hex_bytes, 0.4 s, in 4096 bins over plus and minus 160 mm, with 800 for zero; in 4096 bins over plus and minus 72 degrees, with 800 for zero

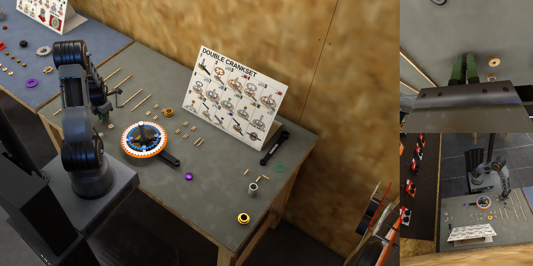R -429 1247 1107, 0 100 0, 79 0 -61, 8. Base. Camera 1273, 0 78 63, 100 0 0

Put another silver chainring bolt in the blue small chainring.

81B8845B680280175FFFF800800800
